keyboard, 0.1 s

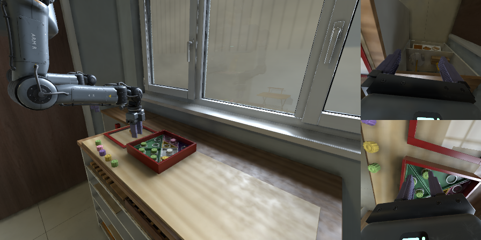R -224 360 769, 0 100 0, 31 0 95, 37. L -623 335 1138, 0 100 0, -67 0 74, 94. Base. Camera 1206, 0 35 94, 100 -1 0

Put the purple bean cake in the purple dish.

R> a21 r1 s7 q2 z3
